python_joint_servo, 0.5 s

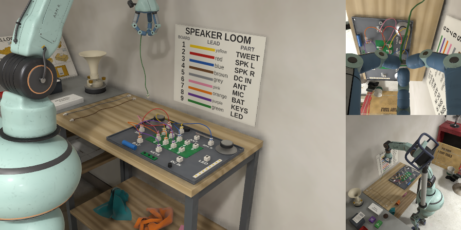R joints -8 19 76 -1 78 35, 523 73 376, 1 0 -100, 90 -44 1, 9, tips 0 -13 132, 12 6 133, -11 6 132. Torso joints 306. Base. Camera -412 -900 603, 69 61 -39, 67 -74 2
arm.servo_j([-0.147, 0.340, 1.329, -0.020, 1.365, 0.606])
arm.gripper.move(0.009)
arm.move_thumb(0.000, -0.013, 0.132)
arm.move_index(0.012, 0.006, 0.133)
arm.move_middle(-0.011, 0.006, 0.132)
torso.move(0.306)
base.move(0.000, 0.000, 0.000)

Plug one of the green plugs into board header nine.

arm.servo_j([-0.203, 0.062, 1.722, -0.024, 1.259, 0.665])
arm.gripper.move(0.000)
arm.move_thumb(0.001, -0.003, 0.125)
arm.move_index(-0.001, -0.006, 0.120)
arm.move_middle(-0.002, 0.002, 0.126)
